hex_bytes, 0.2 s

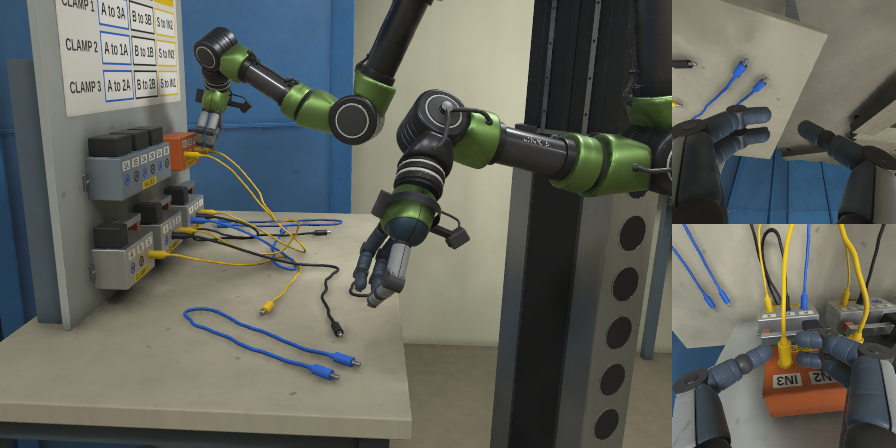R -297 176 1394, -19 98 -4, -3 -5 -100, 22, tips 0 -20 129, 12 19 131, -12 19 130. L 43 273 694, -39 92 -4, 9 0 -100, 26, tips 0 22 129, 12 -21 131, -12 -21 130. Base. Camera 405, 0 25 97, 100 -1 0

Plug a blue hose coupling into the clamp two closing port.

8E477778B81D8107BFD248007F280080080F80680080C7FD800800800800800800CAF800800800800800800800800800800800800
